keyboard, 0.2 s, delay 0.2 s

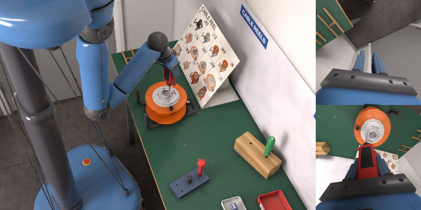R 55 1202 1186, 24 93 27, -74 0 67, 46. L -329 1289 1652, 5 99 14, -94 0 35, 24. Base. Camera 1496, 0 77 64, 100 0 0

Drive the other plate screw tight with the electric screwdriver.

R> a1 f4 x10
